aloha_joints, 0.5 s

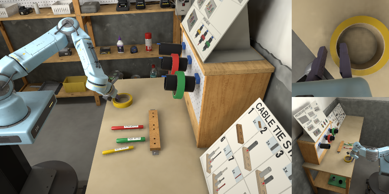R joints -52 71 -68 123 -34 -104 -102, 535 132 23, 30 51 -81, 87 -50 0, 27. Torso joints 497. Camera 705 -761 643, -2 82 -57, 100 -1 -5
[-0.903, 1.240, -1.193, 2.152, -0.597, -1.814, -1.786, 0.38, 0.497]

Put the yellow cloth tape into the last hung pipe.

[-0.912, 1.239, -1.192, 2.161, -0.595, -1.811, -1.789, 0.00, 0.497]
